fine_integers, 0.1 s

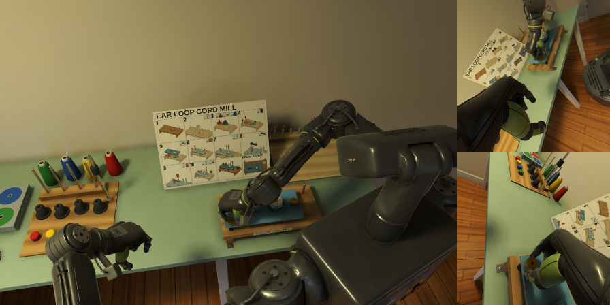R 388 135 859, 0 1 -100, 82 57 0, 9, tips 15 30 124, 16 63 126, 6 44 63, -10 43 56, -22 42 51. L 332 432 996, -1 -1 -100, -40 92 0, 25, tips 15 -19 125, 15 -74 125, 7 -44 74, -10 -41 66, -21 -39 60. Base. Camera -144 405 1770, 63 -32 -71, -48 -88 -3
38839,13470,85887,-14598,-27788,-87,928,1481,2961,12364,1571,6330,12556,622,4450,6268,-988,4269,5612,-2203,4201,5130,33155,43176,99620,6436,-30647,70,2515,1512,-1888,12455,1523,-7407,12518,659,-4399,7423,-1005,-4050,6587,-2112,-3923,5980,0,0,0

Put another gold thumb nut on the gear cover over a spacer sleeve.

38783,13516,85784,-20795,-23533,-72,0,1702,4408,11955,1809,4664,12041,620,4457,6268,-995,4282,5579,-2170,4208,5145,33145,43203,99599,6437,-30641,67,2466,1545,-1933,12423,1522,-7413,12515,656,-4399,7432,-1012,-4043,6509,-2165,-3912,5938,-6,-10,-4
